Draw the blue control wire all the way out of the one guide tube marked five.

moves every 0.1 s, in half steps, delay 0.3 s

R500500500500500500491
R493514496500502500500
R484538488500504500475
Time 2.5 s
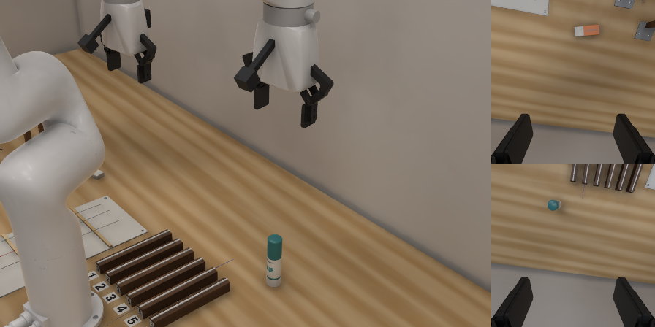C531 R518617489500600500425500566089e416548461 L442633568500600500425500566089e337552561

R470566480500506500500
R460586473500506500468
R455596470500508500500
R454600467500510500470
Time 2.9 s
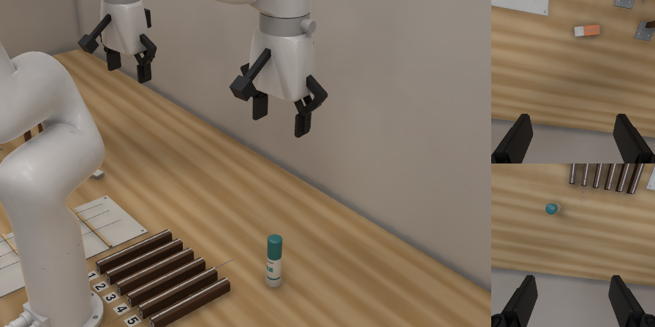C531 R516622488500600500426500567077e414548461 L442633568500600500425500566089e337552561

R453598469501508498500
R453600469501508498483
R455600470501508498500
R453600469500510500500e499502502
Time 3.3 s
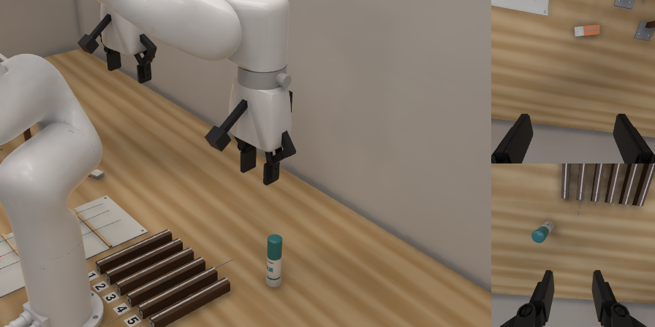C531 R507641482499600500430500572041e408550462 L442633568500600500425500566089e337552561

R458588472500508500500
R469566479499506497500
R480542488
hold
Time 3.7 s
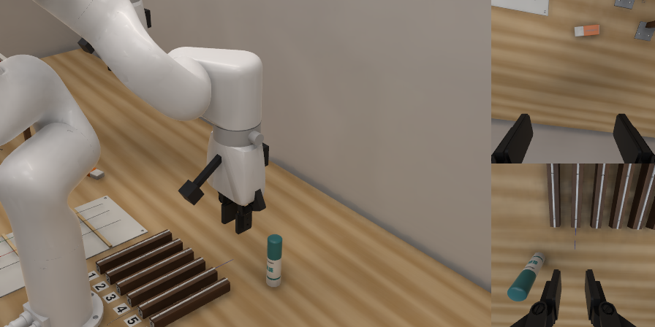C531 R498662475499600500435499576029e406551462 L442633568500600500425500566089e337552561

R500504500500500500500
R500500500
hold
R499512502
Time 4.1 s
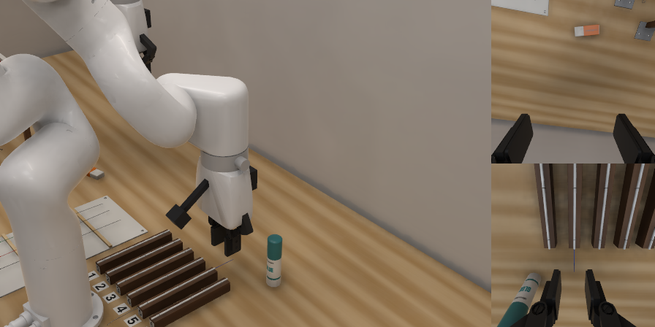C531 R495669473500600500436500577029e407550462 L442633568500600500425500566089e337552561

R499532502
R497546501
R499540502502500501500
R497530501
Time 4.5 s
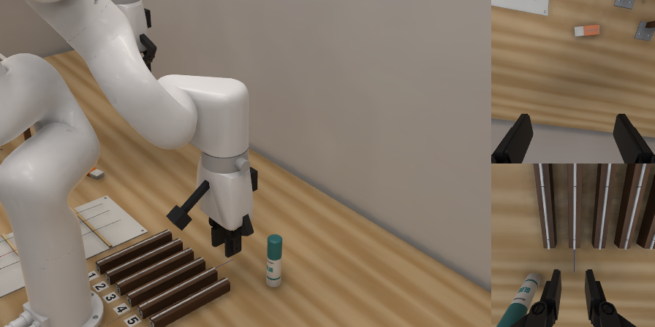C531 R495671473500600500436500577029e408550461 L442633568500600500425500566089e337552561

R500520500
R500510500
R500504500
hold
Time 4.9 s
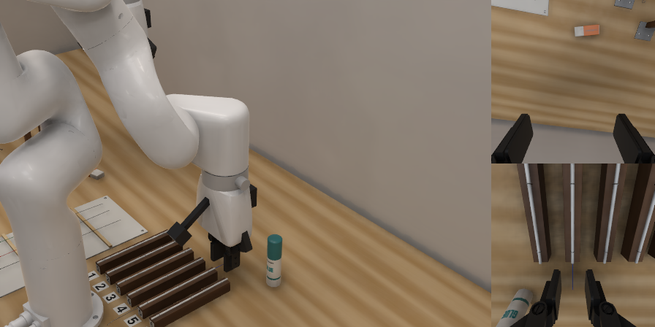C531 R494678474499600500436499577029e419547460 L442633568500600500425500566089e337552561

R500500500500500500472
hold
hold
hold
hold
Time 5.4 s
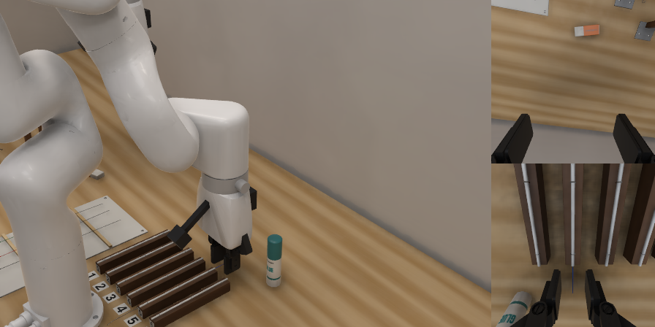C531 R494679473499600500436499577029e421546459 L442633568500600500425500566089e337552561

hold
hold
hold
hold
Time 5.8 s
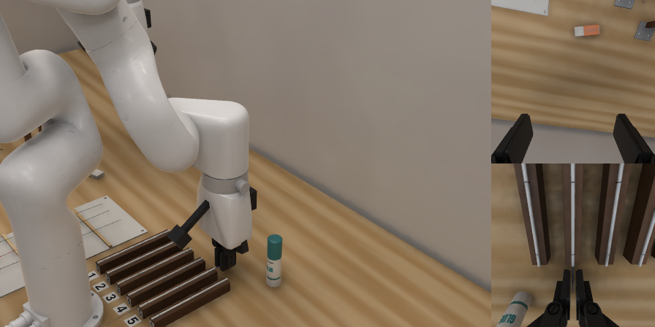C531 R494679473499600500436499577002e421547459 L442633568500600500425500566089e337552561

R509500505
R518500513
R532500524
R541500532498500499500
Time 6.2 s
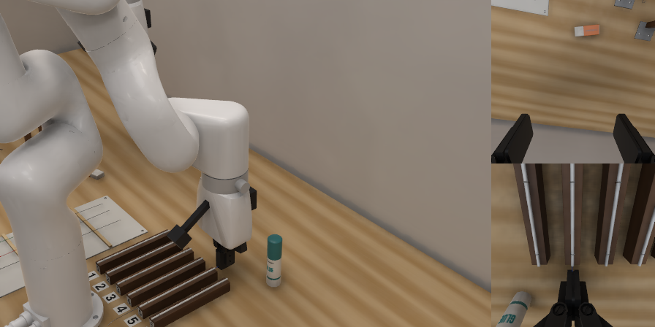C531 R494679473499600500436499577000e421547459 L442633568500600500425500566089e337552561

R553500544
R559500553
R559498550
R549498542e572510462
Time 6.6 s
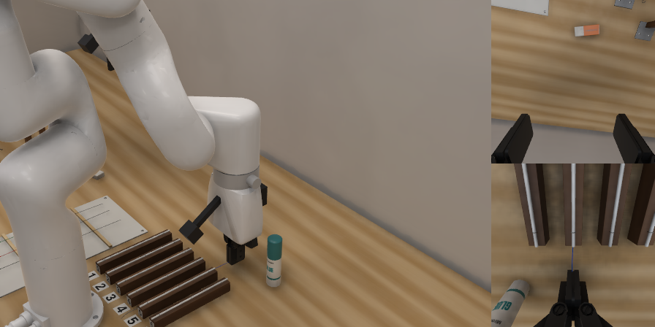C531 R500679478499600500436500577000e430546458 L442633568500600500425500566089e337552561

R545500534e548512499
R549500542e541514525
R561500546e542516535
R564498556e544520539
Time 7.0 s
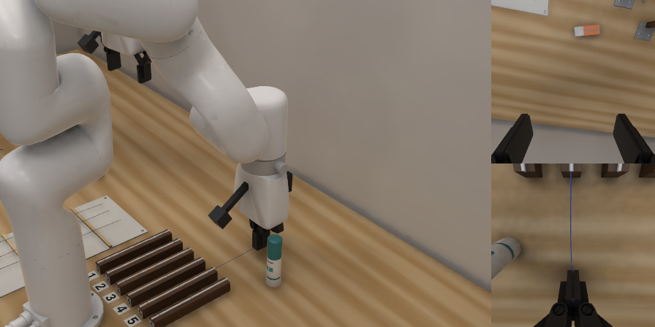C531 R511679487500600500437500577000e447547448 L442633568500600500425500566089e337552561

R567498555e544522539
R566498557e543524538
R564500553499500497500e541526537
R555500545e533524530
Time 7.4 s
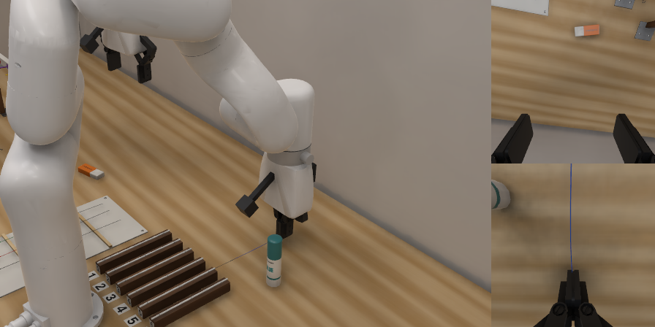C531 R523679497499600500436500577000e457550454 L442633568500600500425500566089e337552561

R540500534e524518522
R522500518
hold
hold
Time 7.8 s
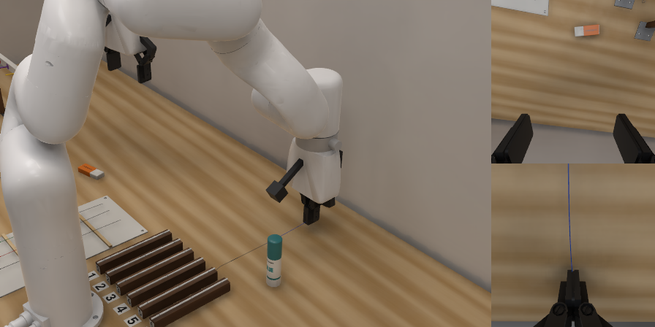C531 R535679507500600500436500577000e465555461 L442633568500600500425500566089e337552561

hold
R500504500500514500500e487500525
R500510500500528500500e477504549
R499512502502536501500e469508566
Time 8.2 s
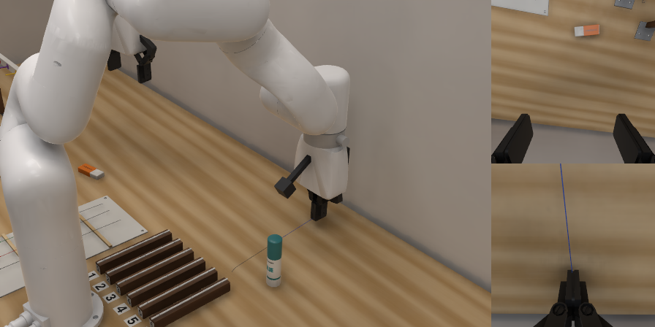C531 R538679510500600500436501577000e467557463 L442633568500600500425500566089e337552561

R501510498500538500500e467510566
R500508500500532500500e469512558
R498508503498524499500e475512548
R503504499498514499500e485508528
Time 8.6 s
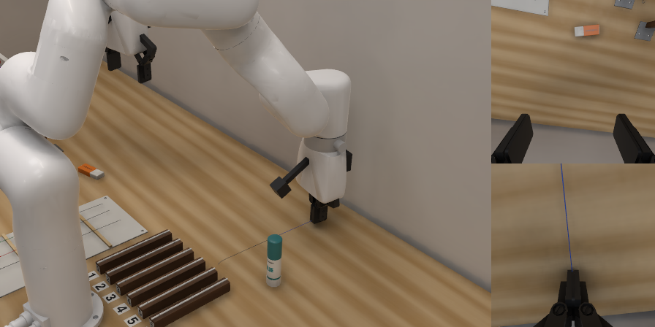C531 R538681509499600501452499588000e463558471 L442633568500600500425500566089e337552561

hold
hold
R498502499500500500500
hold
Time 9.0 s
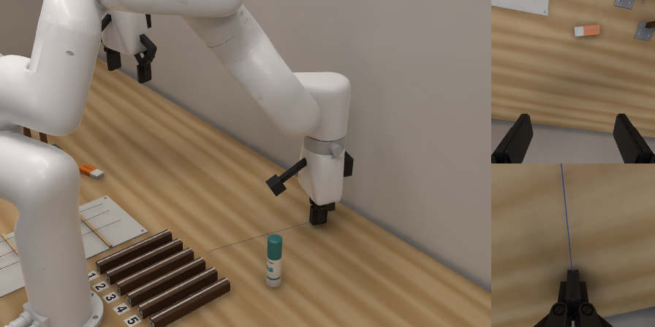C531 R538682510500600500466499594000e459560480 L442633568500600500425500566089e337552561

R500500500500500500520
hold
hold
hold
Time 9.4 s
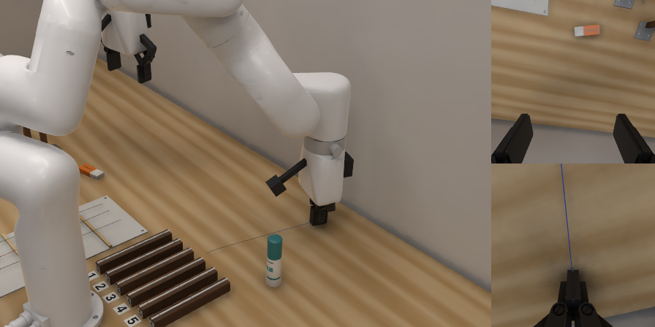C531 R538682510500600500466500594000e459560480 L442633568500600500425500566089e337552561

hold
hold
hold
hold
hold
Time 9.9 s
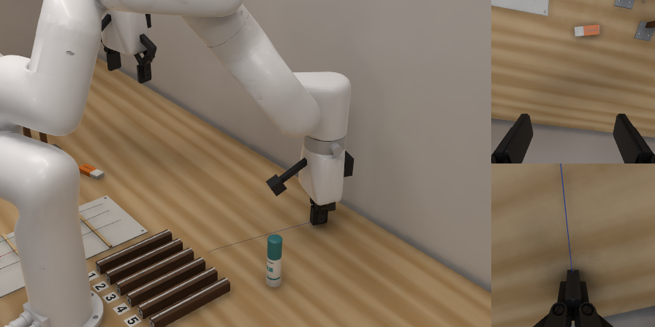C531 R538682510500600500466500594002e459560480 L442633568500600500425500566089e337552561

hold
R500496500500500500515
R500480500
R500460500500500500540e477486495
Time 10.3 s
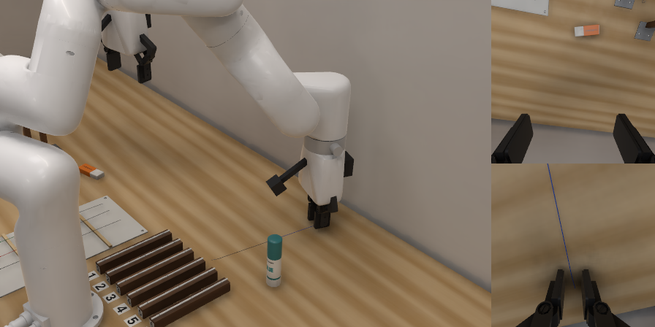C531 R538682510500600500466500594020e459560480 L442633568500600500425500566089e337552561

R500434500500500500540e461482495
R499414502500500500540e452478494
R502400501498502499540e450478490
R500404500498502499540e456482492
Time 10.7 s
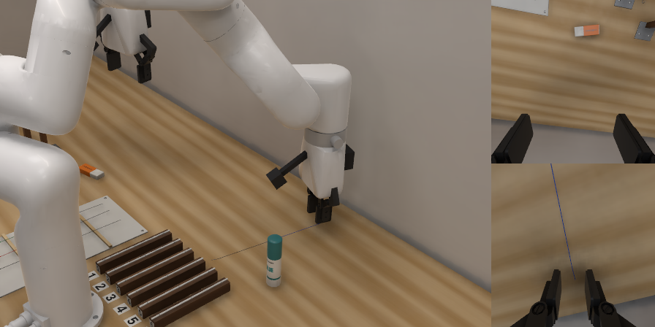C531 R538677510500600500466500594032e457558479 L442633568500600500425500566089e337552561

R499422502499500502535e465488495
R500444500499500502500e478494498
R498470499e489498503
R500488500
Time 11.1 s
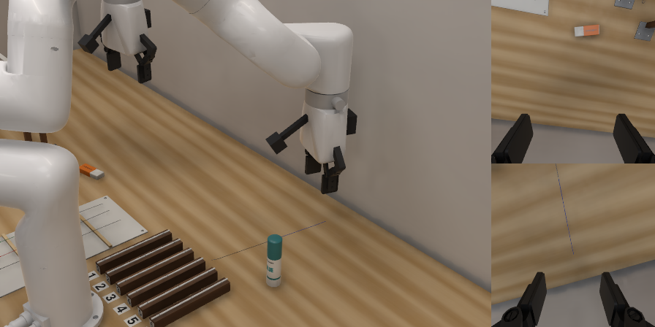C531 R538658510501600501467500594067e447554477 L442633568500600500425500566089e337552561

hold
hold
hold
hold
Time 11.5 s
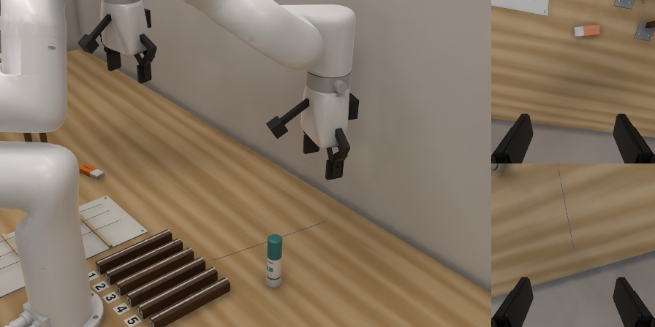C531 R538652510500600500467500594089e444553477 L442633568500600500425500566089e337552561

hold
hold
hold
hold
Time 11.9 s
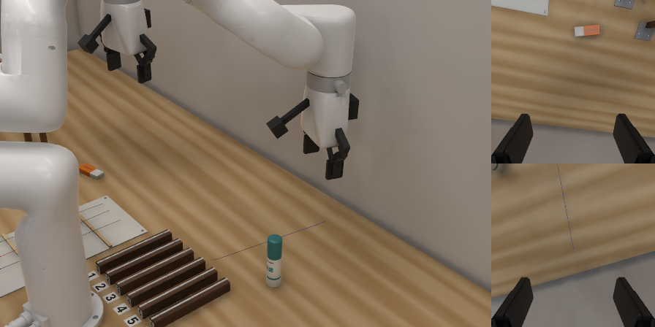C531 R538652510500600500466500594089e444553477 L442633568500600500425500566089e337552561

hold
hold
hold
hold
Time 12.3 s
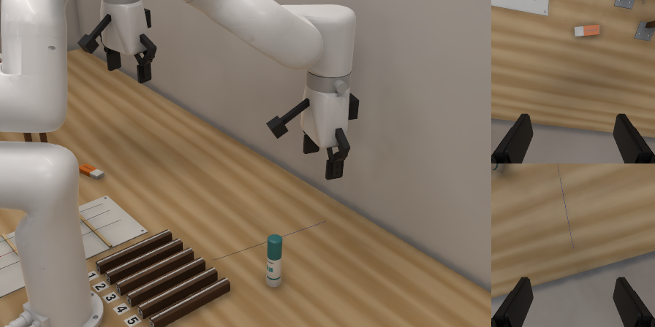C531 R538652510500600500466500594089e444553477 L442633568500600500425500566089e337552561

done
